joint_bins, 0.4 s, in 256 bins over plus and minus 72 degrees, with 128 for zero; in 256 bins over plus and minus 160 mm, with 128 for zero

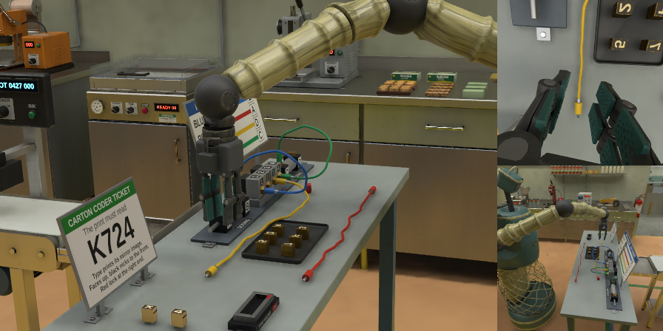R joints 118 -16 57 65 -46 -71 -20, 737 353 109, 0 -1 -100, -99 10 0, 36. Torso joints 537. Camera -44 1609 617, 48 -84 -27, -87 -49 -3

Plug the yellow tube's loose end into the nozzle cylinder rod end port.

120 120 128 119 124 129 111 81 127
